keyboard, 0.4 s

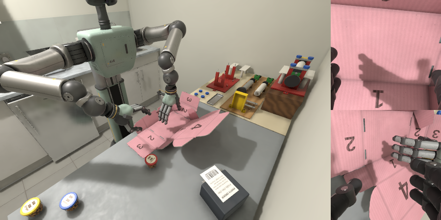R -128 453 536, 60 68 42, 37 -71 60, 65, tips 0 -42 145, 23 40 147, 0 40 147, -23 40 147. L 14 533 680, 0 100 1, 68 0 73, 126, tips 0 73 145, 23 -71 147, 0 -71 147, -23 -71 147. Base. Camera 613, -2 59 80, 100 4 0

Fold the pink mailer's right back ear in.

R> a2 w4 L> a2 f52 s2 x1
